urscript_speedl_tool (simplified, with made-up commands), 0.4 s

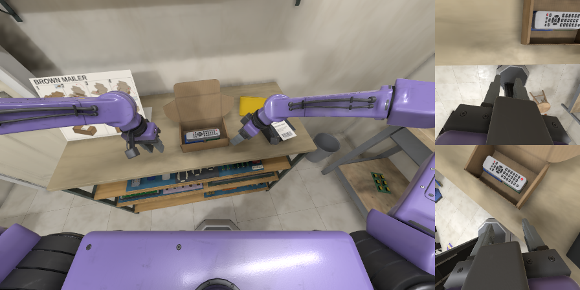R 87 502 362, -46 88 11, 54 17 83, 61. L -228 465 283, 9 99 5, 100 -9 -1, 30. Base. Head 0 57. Camera 1496, 0 84 54, 100 0 0

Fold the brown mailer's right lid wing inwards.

right: speedl(in_tool([0.065, 0.182, -0.077, -0.25, 0.69, 0.70]), a=5)
right: rq_move(88)
left: speedl(in_tool([0.000, 0.000, 0.000, 0.00, 0.00, 0.00]), a=5)
left: rq_move(172)
set_base([0.000, 0.000, 0.000])
set_head([0.00, 0.00])
